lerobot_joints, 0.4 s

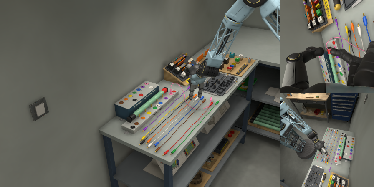R joints 11 39 5 121 -135 39 -23, 777 -208 173, 63 -50 -59, -49 33 -80, 17, tips 0 -21 158, 30 125 157, 0 19 160, -30 123 159. Torso joints 605. Base. Camera 141 1331 1099, 46 -71 -52, -86 -51 -7
{"j1.pos": 11.3, "j2.pos": 39.2, "j3.pos": 4.8, "j4.pos": 120.8, "j5.pos": -135.2, "j6.pos": 39.5, "j7.pos": -22.9, "grip.pos": 11, "thumb_x.pos": 0.0, "thumb_y.pos": -21.2, "thumb_z.pos": 157.9, "index_x.pos": 30.3, "index_y.pos": 124.5, "index_z.pos": 157.1, "middle_x.pos": 0.0, "middle_y.pos": 18.8, "middle_z.pos": 159.6, "ring_x.pos": -30.3, "ring_y.pos": 122.6, "ring_z.pos": 158.9, "t1.pos": 604.8, "forward.pos": 0.0, "left.pos": 0.0, "turn_left.pos": 0.0}

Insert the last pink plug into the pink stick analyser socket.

{"j1.pos": 21.7, "j2.pos": 33.4, "j3.pos": 9.7, "j4.pos": 122.1, "j5.pos": -123.4, "j6.pos": 23.0, "j7.pos": -7.4, "grip.pos": 11, "thumb_x.pos": 0.0, "thumb_y.pos": -21.0, "thumb_z.pos": 157.9, "index_x.pos": 30.3, "index_y.pos": 124.7, "index_z.pos": 156.9, "middle_x.pos": 0.0, "middle_y.pos": 18.8, "middle_z.pos": 159.7, "ring_x.pos": -30.3, "ring_y.pos": 126.3, "ring_z.pos": 155.4, "t1.pos": 604.7, "forward.pos": -0.1, "left.pos": 0.0, "turn_left.pos": 0.0}
